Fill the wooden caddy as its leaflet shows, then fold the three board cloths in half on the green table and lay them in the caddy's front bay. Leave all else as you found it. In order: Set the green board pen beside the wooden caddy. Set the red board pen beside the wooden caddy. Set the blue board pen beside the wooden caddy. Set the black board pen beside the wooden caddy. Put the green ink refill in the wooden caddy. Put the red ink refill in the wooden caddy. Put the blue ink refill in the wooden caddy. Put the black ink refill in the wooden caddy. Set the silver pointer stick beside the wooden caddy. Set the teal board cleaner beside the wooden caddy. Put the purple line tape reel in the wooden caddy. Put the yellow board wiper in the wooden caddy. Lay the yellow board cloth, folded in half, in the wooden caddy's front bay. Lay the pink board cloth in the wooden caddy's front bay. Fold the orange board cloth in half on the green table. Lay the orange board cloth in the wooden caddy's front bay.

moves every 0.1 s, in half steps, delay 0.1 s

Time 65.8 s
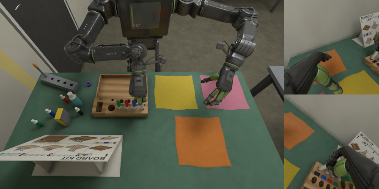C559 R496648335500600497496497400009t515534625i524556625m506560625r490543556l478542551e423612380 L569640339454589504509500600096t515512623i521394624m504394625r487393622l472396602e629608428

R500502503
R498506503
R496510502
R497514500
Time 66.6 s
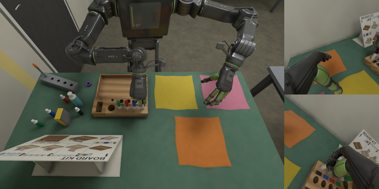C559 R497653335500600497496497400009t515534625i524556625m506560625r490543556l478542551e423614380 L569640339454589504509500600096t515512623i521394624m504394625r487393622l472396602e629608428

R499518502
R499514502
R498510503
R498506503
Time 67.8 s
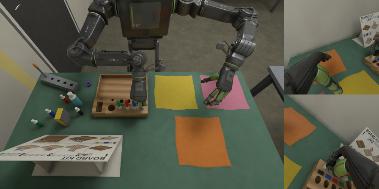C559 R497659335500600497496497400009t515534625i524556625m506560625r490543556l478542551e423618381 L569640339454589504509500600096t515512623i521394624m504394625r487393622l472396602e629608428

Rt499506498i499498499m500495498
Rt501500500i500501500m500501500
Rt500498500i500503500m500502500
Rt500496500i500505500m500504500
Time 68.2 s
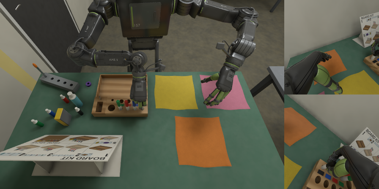C559 R497659335500600497496497400012t515532625i524557625m506561626r490543556l478542551e423618381 L569640339454589504509500600096t515512623i521394624m504394625r487393622l472396602e629608428

Rt500489500i501513500m500511500r500499502l500499502
Ri500513500m500511500r500498504l500499503
Rt500494500i500509500m500506500r500498507l501498506
Rl500500504
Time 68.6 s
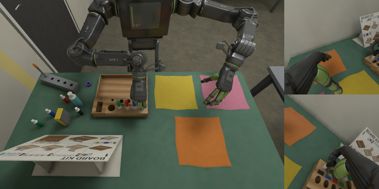C559 R497659335500600497496497400033t515523625i524570625m506572625r490541559l478540553e423618381 L569640339454589504509500600096t515512623i521394624m504394625r487393622l472396602e629608428

Rl500500502
Rr500500502l500500502
Rr500500502
hold
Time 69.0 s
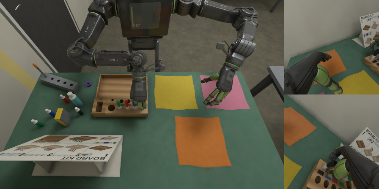C559 R497659335500600497496497400035t515522625i524572625m506572625r490541564l478540557e423618381 L569640339454589504509500600096t515512623i521394624m504394625r487393622l472396602e629608428

Rl500500502
Rr500499501
Rl501500501
hold
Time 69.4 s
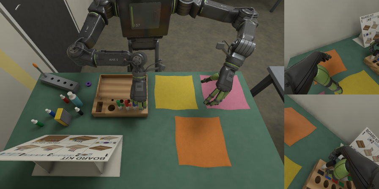C559 R497659335500600497496497400035t515522625i524572625m506572625r490540566l478540559e423618381 L569640339454589504509500600096t515512623i521394624m504394625r487393622l472396602e629608428

R499492502
R499484502l500499500
R499472502
R498458503
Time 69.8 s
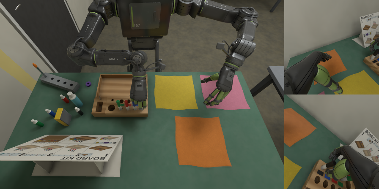C559 R497657335500600497496497400035t515522625i524572625m506572625r490540566l479539559e423617381 L569640339454589504509500600096t515512623i521394624m504394625r487393622l472396602e629608428

R496444502e502468494
R492436501e499462494
R476442500e484470501
R458454497e473476507
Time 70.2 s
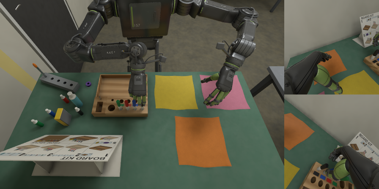C559 R496645335500600497496497400035t515522625i524572625m506572625r490540566l479539559e423611380 L569640339454589504509500600096t515512623i521394624m504394625r487393622l472396602e629608428

R446470496500508500500
R442486495500520500500
R430496494500524500500
R414500492500522500500
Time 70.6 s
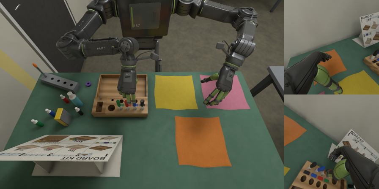C559 R484640334500600497487497401035t515522625i524572625m506572625r490540566l479539559e416607382 L569639339454589504509500600096t515512623i521394624m504394625r487393622l472396602e629608428

R404500492500522500500
R403500491500522500500e448498531
R403502491500522500500e448496534
R403502491500522500500e454496533
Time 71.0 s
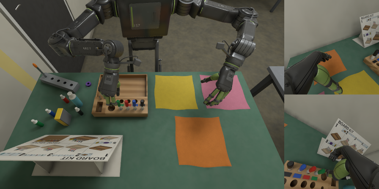C559 R461640331499600497469497405035t515522625i524572625m506572625r490540566l479539559e401608390 L569639339454589504509500600096t515512623i521394624m504394625r487393622l472396602e629608428

R403502491500522500500
R403500491500522500500
R403500491500522500500
R403500491500522503500
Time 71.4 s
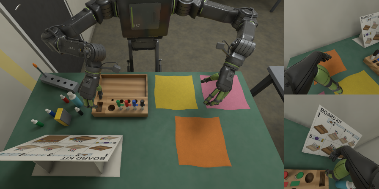C559 R442641328499600498455498411035t515522625i524572625m506572625r490540566l479539559e394608396 L569639339454589504509500600096t515512623i521394624m504394625r487393622l472396602e629608428

R403500491500522503500
R404500489500522500500e474494528
R405500491498522499500e473490530
R404500492500522500500 Le500500500
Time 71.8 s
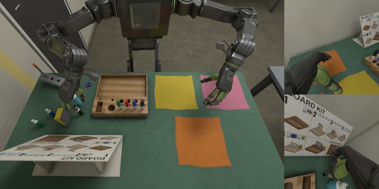C559 R418641325499600498439498421035t515522625i524572625m506572625r490540566l479539559e385607405 L569640339454589504509500600096t515512623i521394624m504394625r487393622l472396602e629608428

R404500492500522500500
R404498489499522502500
R403504491499522502500
R403500491500522500500
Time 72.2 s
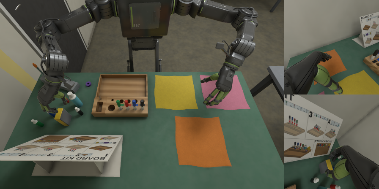C559 R399642323498600499428498431035t515522625i524572625m506572625r490540566l479539559e382606408 L569640339454589504509500600096t515512623i521394624m504394625r487393622l472396602e629608428

R405498491500522500500
R405498491499522502500
R407500492499522502500
R411500492499524502500
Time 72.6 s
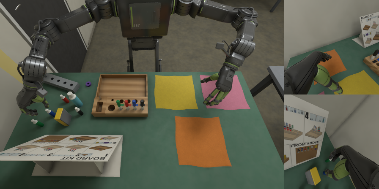C559 R375642320498600499416498446035t515522625i524572625m506572625r490540566l479539559e382606409 L569640339454589504509500600096t515512623i521394624m504394625r487393622l472396602e629608428

R429500493499524502500
R449502495499524502500
R456508495499518502500
R456516495
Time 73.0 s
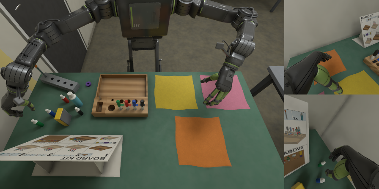C559 R363643319498600500409498460035t515522625i524572625m506572625r490540566l479539559e384606406 L569639339454589504509500600096t515512623i521394624m504394625r487393622l472396602e629608428

R458530499
R466540500
R477548501
R488552499
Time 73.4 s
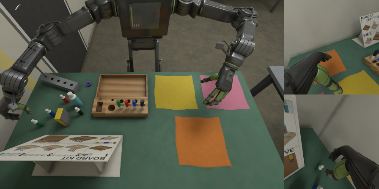C559 R354651318498600500408498461035t515522625i524572625m506572625r490540566l479539559e385608405 L569639339454589504509500600096t515512623i521394624m504394625r487393622l472396602e629608428

R494550501e504514498
R500542503
R500530503
R502520501
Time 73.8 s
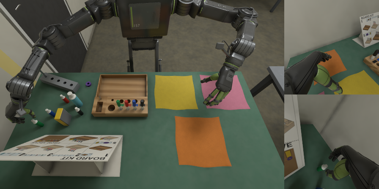C559 R353663317498600499408498461035t515522625i524572625m506572625r490540566l479539559e386612405 L569640339454589504509500600096t515512623i521394624m504394625r487393622l472396602e629608428

R500508503
hold
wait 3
R503496502
hold
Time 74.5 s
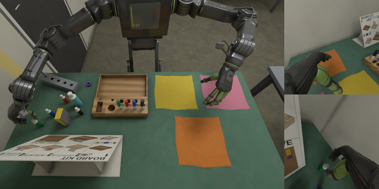C559 R353664318498600499408498461035t515522625i524572625m506572625r490540566l479539559e386613405 L569639339454589504509500600096t515512623i521394624m504394625r487393622l472396602e629608428

R503496502
hold
hold
R500500503t500504500i500498500m500497500
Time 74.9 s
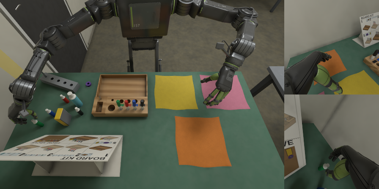C559 R354664317498600499408497461035t515522625i524572625m506572625r490540566l479539559e386613405 L569639339454589504509500600096t515512623i521394624m504394625r487393622l472396602e629608428

R500504503t500505500i500495500m500495500
R502508501
R502510501t500505499i499498500
R502514501t501509498i499497499m500496499r500501498l500501498
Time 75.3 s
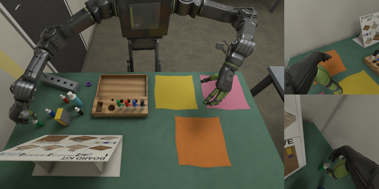C559 R354666317498600499408498461025t515527625i524567625m506567625r490540566l479539559e386614405 L569640339454589504509500600096t515512623i521394624m504394625r487393622l472396602e629608428

R502518501t500500499i500499500m501500500r500501500l501500500
R502516501t500497500l500500501
R502512501m500501500r500500501
R502508501
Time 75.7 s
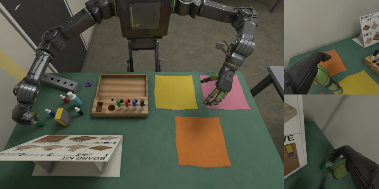C559 R354669317498600499408498461023t515528624i524566625m507566625r490541566l479539559e387615404 L569640339454589504509500600096t515512623i521394624m504394625r487393622l472396602e629608428

R500504503
hold
R500498503
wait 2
Rt500504500i500495500m500496500
hold
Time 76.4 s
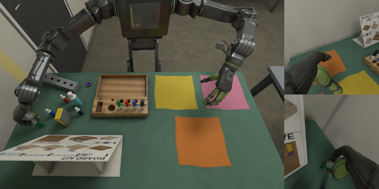C559 R354671317498600499408497461024t515527624i524566625m506566625r490541566l478539560e387616404 L569639339454589504509500600096t515512623i521394624m504394625r487393622l472396602e629608428

Rt500504500i500495500m500496500
Rt500503500i500495500m500496500
Rt500503500i500495500m500496500
Rt500503500i500495500m500496500
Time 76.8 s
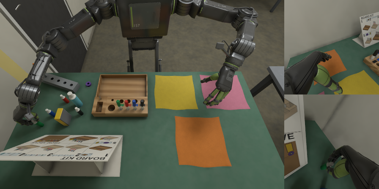C559 R354671317498600499408497461014t515532624i524560625m506561625r490541566l478539560e387616404 L569639339454589504509500600096t515512623i521394624m504394625r487393622l472396602e629608428

Rt500503500i500494500m500495500
Rt500503500i500494500m500495500
Rt500501500i500498500m500500499
Rt500506498i499499498m500499498r500500499l501500499
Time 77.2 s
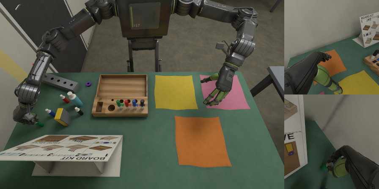C559 R354671317498600499408497461007t515533624i524554626m506557626r490541566l478539560e387616404 L569639339454589504509500600096t515512623i521394624m504394625r487393622l472396602e629608428

Rt501510497i498498498m500497498r500500497l501500497
Ri499497498
Rt500506498r500500497l501500497
Rr500500497l501500497
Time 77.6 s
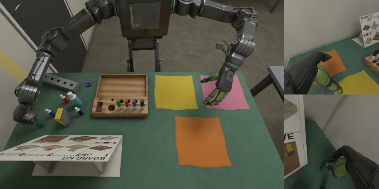C559 R354671317498600499408497461006t515535624i524555625m506558625r490540563l479539557e387616404 L569640339454589504509500600096t515512623i521394624m504394625r487393622l472396602e629608428

Rr500500497
Ri499497499r500500497l500500498
hold
R500494503t501506498r500501497l500501498
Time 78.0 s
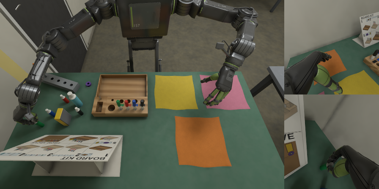C559 R354671317498600499408497461006t515535624i524554625m506557625r491540560l479539554e387616404 L569639339454589504509500600096t515512623i521394624m504394625r487393622l472396602e629608428

R500486503
R502474501
R502460501r499501499l500501499
R500446503
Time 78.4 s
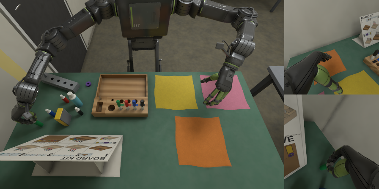C559 R354667317498600499408498461006t516535624i524555625m506557625r491541558l479540552e387615404 L569639339454589504509500600096t515512623i521394624m504394625r487393622l472396602e629608428

R500436503
R500432503
R502432501
R502432501e501466496
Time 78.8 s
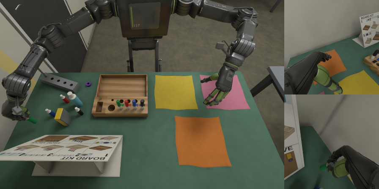C559 R354654317498600499408497461006t516535624i524555625m506557625r490542557l479541552e386610405 L569639339454589504509500600096t515512623i521394624m504394625r487393622l472396602e629608428

R503432502e502468494
R506432505
R514436508
R528442516500502500500
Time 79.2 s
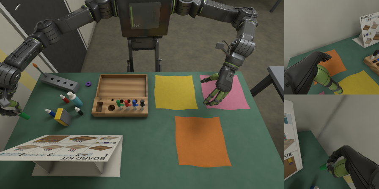C559 R355640318498600499408498461006t516535624i524555625m506557625r490542557l479541552e385604404 L569639339454589504509500600096t515512623i521394624m504394625r487393622l472396602e629608428

R548454525500506500500
R567470534500508500500t500507498r500501499l500501499
R579486540501510498500t500508498m500496498
R587496541501512498500t500509498i499496499m500495498r500501499e493502510
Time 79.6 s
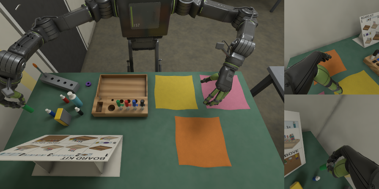C559 R368631325498600499406497466006t515535624i524555625m506557625r490542556l478542551e383602408 L569640339454589504509500600096t515512623i521394624m504394625r487393622l472396602e629608428

R588500542501512498500e496500505
R588500542503510500500
R587500544503510500500m499494497
R590498543501510498500e505492489
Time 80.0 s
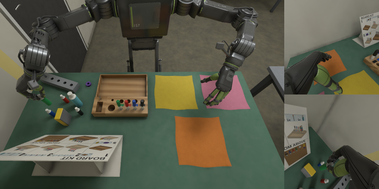C559 R385631332497600499404497473006t515535624i524555625m507557625r490543556l478542551e382603409 L569640339454589504509500600096t515512623i521394624m504394625r487393622l472396602e629608428

R591500541501510498500e506458492 Le500500497
R589500540501510498500e513430489
R589498540501512498500e523424482
R590498536501514498500e530434475
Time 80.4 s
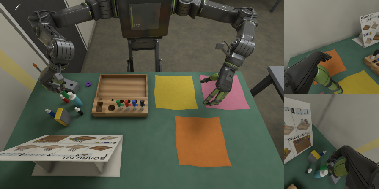C559 R404631341498600499402497480005t515535624i524555625m506557625r490543556l478542551e384595407 L569640339454589504509500600096t515512623i521394624m504394625r487393622l472396602e629608428

R592498530502512501500e542440466
R592500523502508501500e551448460
R594500517501506498500e558456458
R595498509501506498500e568454458
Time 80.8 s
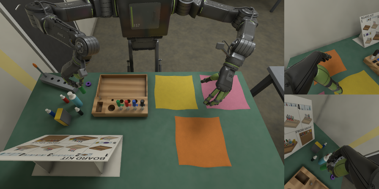C559 R425631347497600499401497488005t515535624i524555625m506557625r490543556l478542551e392582400 L569640339454589504509500600096t515512623i521394624m504394625r487393622l472396602e629608428

R594498504500506500500e581446460
R594498499500506500500e592440465
R594498499500506500500e601442470
R590504499500506500500e602452475
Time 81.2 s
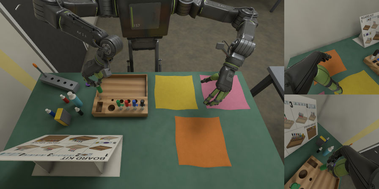C559 R446632347496600500400496492005t515535624i524555625m506557625r490543556l478542551e410570392 L569640339454589504509500600096t515512623i521394624m504394625r487393622l472396602e629608428

R584514497500506500500e592482473
R568528498500506500500e571512470
R548546498e550526472
R527558500
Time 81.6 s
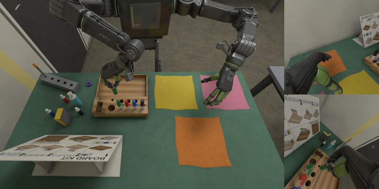C559 R465638347495600500400495497005t515535624i524555625m506557625r490543556l478542551e432567385 L569640339454589504509500600096t515512623i521394624m504394625r487393622l472396602e629608428

R513564502
R503562502
R500556503
R498542503
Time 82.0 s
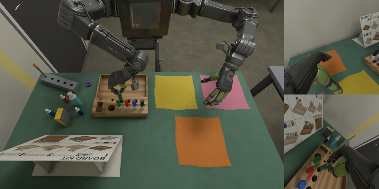C559 R467651347496600500400496497005t515535624i524555625m506557625r490543556l478542551e434573382 L569640339454589504509500600096t515512623i521394624m504394625r487393622l472396602e629607428

R498526503
R496512502
R499504502
R499500502
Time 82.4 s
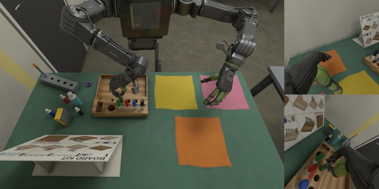C559 R467656347496600500400496497005t515535624i524555625m506557625r490543556l478542551e435577380 L569640339454589504509500600096t515512623i521394624m504394625r487393622l472396602e629607428

hold
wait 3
R494498501
hold
hold
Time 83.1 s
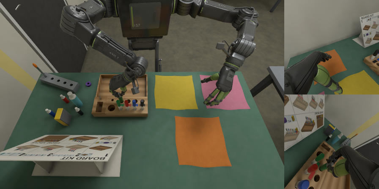C559 R466656347496600500400496497005t515535624i524555625m506557625r490543556l478542551e435577380 L569640339454589504509500600096t515512623i521394624m504394625r487393622l472396602e629607428

R498498503
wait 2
R499500502
R499502502502500501500
R500504503
R500502503502500501500
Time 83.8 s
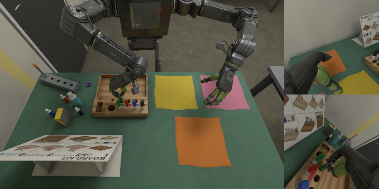C559 R466657347495600501400495497005t515535624i524555625m506557625r490543556l478542551e435577380 L569640339454589504509500600096t515512623i521394624m504394625r487393622l472396602e629607428

R499502502502500501500
R499502502
R498506503t499509497m500495498
R498510503
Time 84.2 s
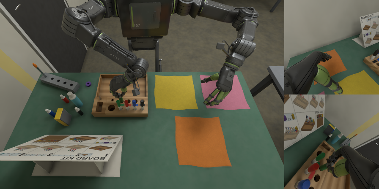C559 R467658347495600502400495497005t515535624i524555625m506557625r490543556l478542551e436578380 L569640339454589504509500600096t515512623i521394624m504394625r487393622l472396602e629607428

R499514502
R499516502
R499518502e510506497
R496518502
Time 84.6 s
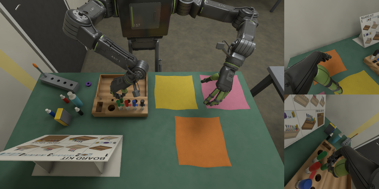C559 R467661347495600502400495497005t515536624i524554625m506557625r490543556l478542551e436580379 L569640339454589504509500600096t515512623i521394624m504394625r487393622l472396602e629607428

R496516502
R499518502
R499514502
R498510503
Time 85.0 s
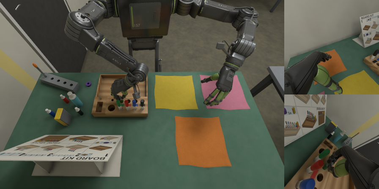C559 R467665347495600502400495497005t515536624i524554625m506557625r490543556l478542551e437582379 L569640339454589504509500600096t515512623i521394624m504394625r487393622l472396602e629607428

R498506503
R499504502
hold
hold
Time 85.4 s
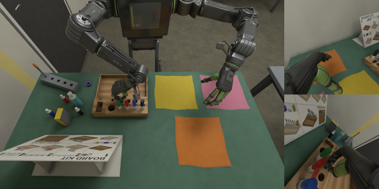C559 R467668347495600502400495497005t515536624i524554625m506557625r490543556l478542551e438583378 L569640339454589504509500600096t515512623i521394624m504394625r487393622l472396602e629607428

hold
Rt500504499i499498499m500497499
Rt501500500i500499500m500499500
Rt500498500i500502500m500502500
Rt500496500i500504500m500504500
